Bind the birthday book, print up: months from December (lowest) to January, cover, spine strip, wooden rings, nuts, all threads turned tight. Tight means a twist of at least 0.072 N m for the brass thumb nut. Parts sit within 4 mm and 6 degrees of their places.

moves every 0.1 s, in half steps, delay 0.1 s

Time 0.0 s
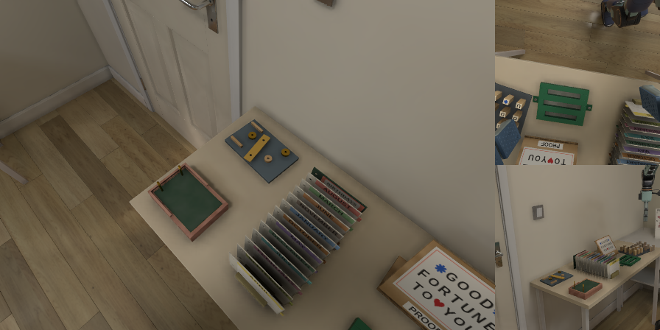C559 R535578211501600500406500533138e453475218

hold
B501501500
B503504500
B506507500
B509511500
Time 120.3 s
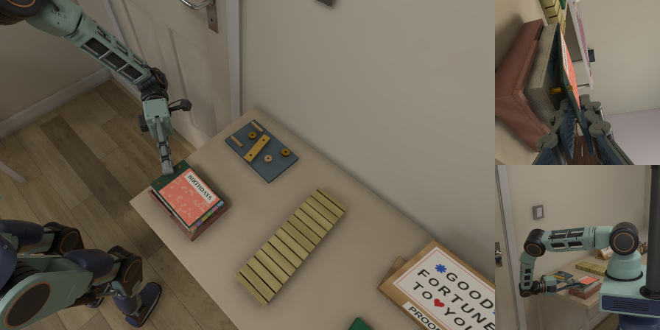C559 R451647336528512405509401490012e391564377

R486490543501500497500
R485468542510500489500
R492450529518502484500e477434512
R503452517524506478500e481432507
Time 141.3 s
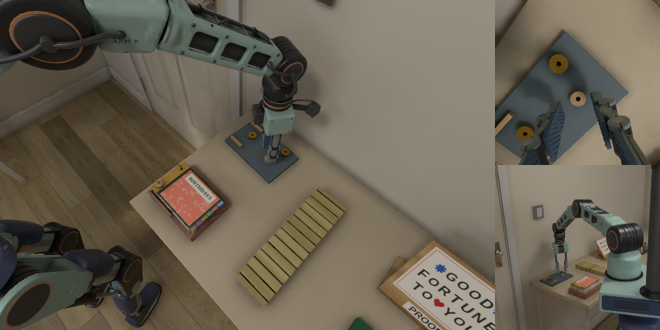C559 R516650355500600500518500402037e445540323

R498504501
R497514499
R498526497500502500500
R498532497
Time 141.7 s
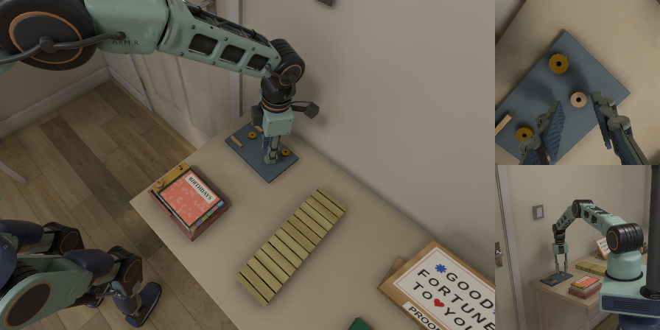C559 R516652355500600500518500402037e445540323

R500530500
R501520502502500499500
R500512500
hold
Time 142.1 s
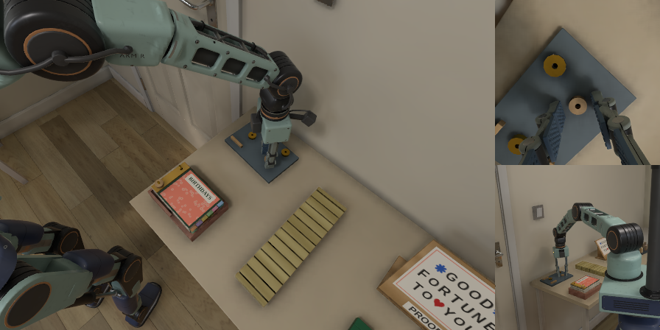C559 R516657355500600501517501401036e445544323

hold
R500506500500500500490
R500506500500500500490
R500506500500500500490
R500506500500500500490
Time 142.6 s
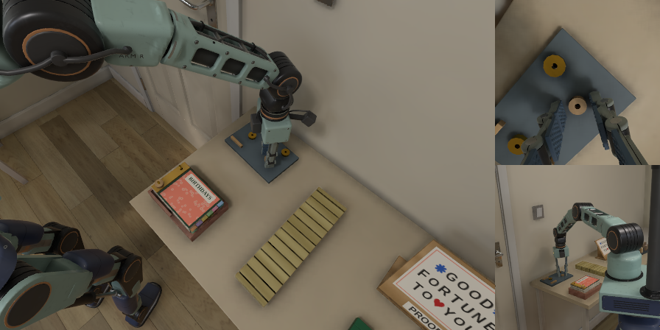C559 R516657355500600501517501401028e445544323

R500504500500500500490
R500504500500500500493
hold
R500504500500500500492
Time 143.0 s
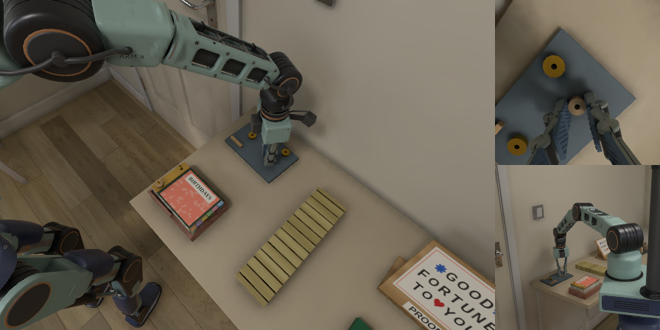C559 R516657355500600501517501401021e446545322

R500492500
R500472500
R495444499500498500500
R484422496
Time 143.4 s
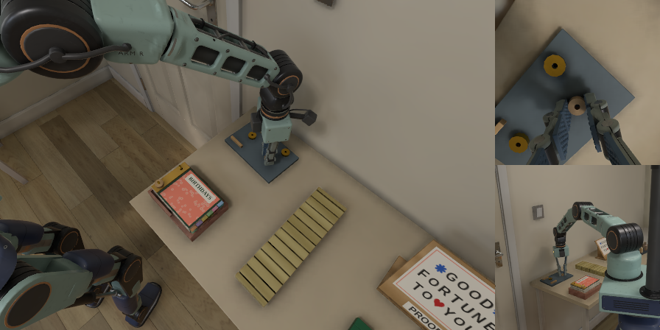C559 R516655355501600501517501401020e445542322

R465422488
R439436481499498503500
R419454474e467398461
R408470472501498502500e469410456
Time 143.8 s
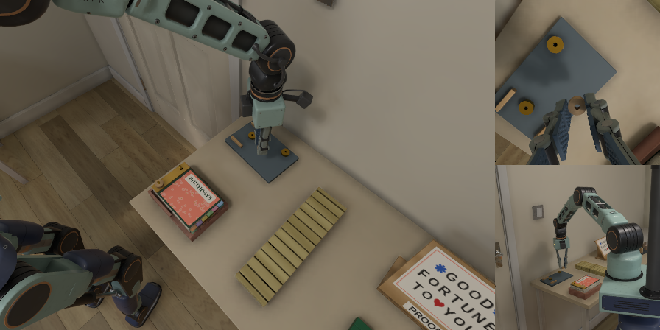C559 R508639353501600501519501402020e440522319

R406480473e464422468
R402482473499498503500
R402484473499498503500
R405484471e461444474
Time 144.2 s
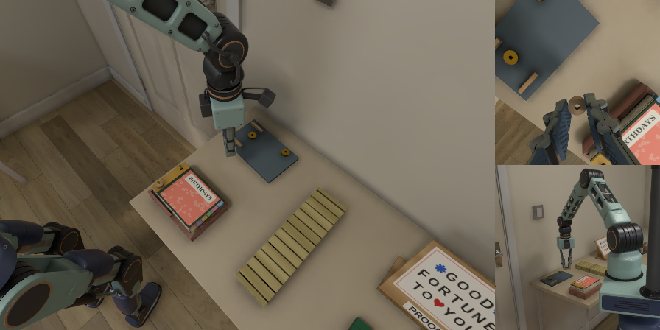C559 R488634347501600502520502402020e432503312

R405488471500498504500e464452468
R406494473e465458477
R421502478499498503500
R441506484
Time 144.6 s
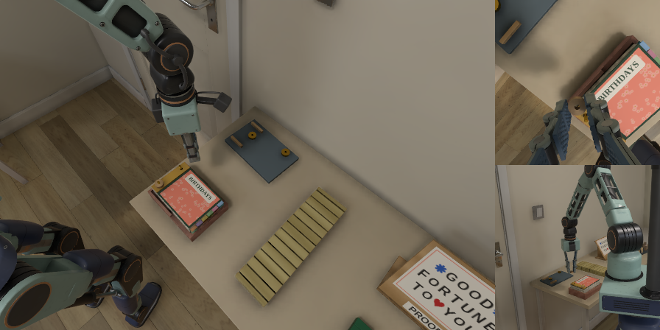C559 R467631340500600502521502402020e423492307

R463506490
R485502495
hold
hold
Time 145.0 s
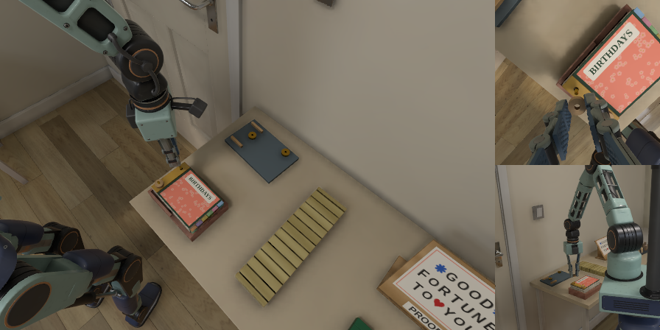C559 R458632338499600502522502402020e420489307

R503516501
R504530502
R504534502
R505528501
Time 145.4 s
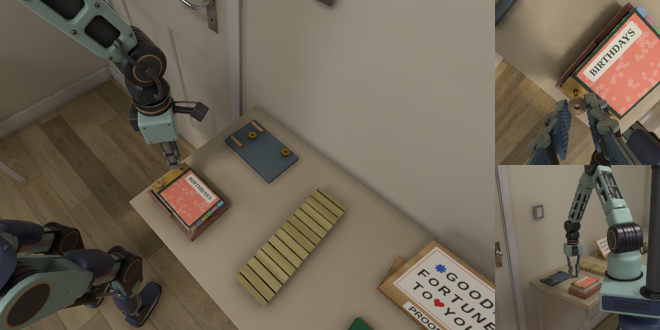C559 R458635338499600502522502402020e422491308

R503516501
R500506500502498499500
hold
R500500500500500500500
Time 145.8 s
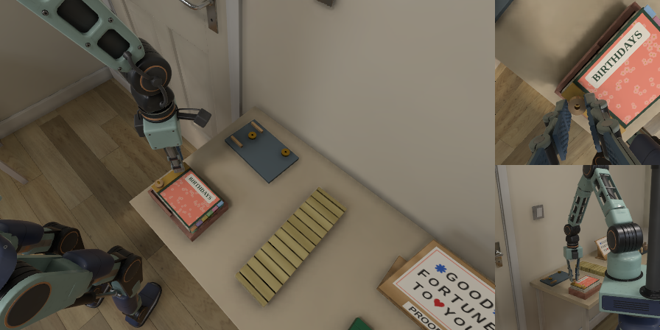C559 R459639338499600502522502403020e424494309

hold
R502506499
R502510499
R500508500
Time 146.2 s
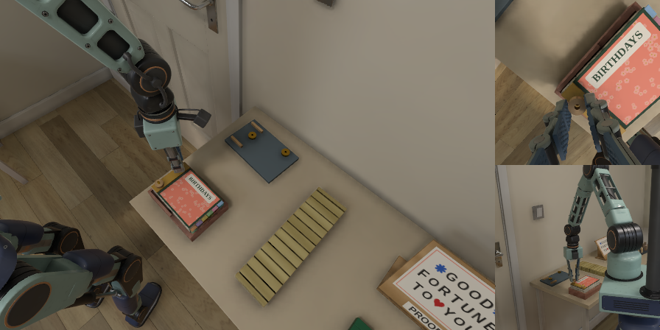C559 R459640338499600502522502403020e425494309

hold
hold
hold
R500510500
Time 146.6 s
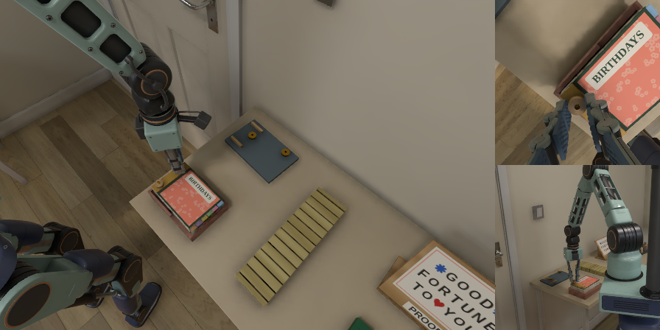C559 R459641338499600502522502403020e425495309

R500518500
R500516500
R500508500500500500516
hold
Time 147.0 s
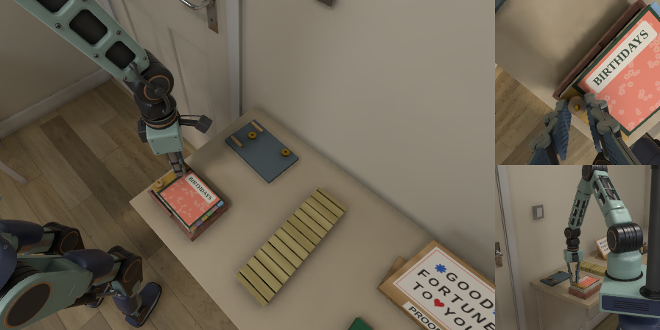C559 R459644338499600502522502403020e427496310

hold
hold
R500496500
R500476500
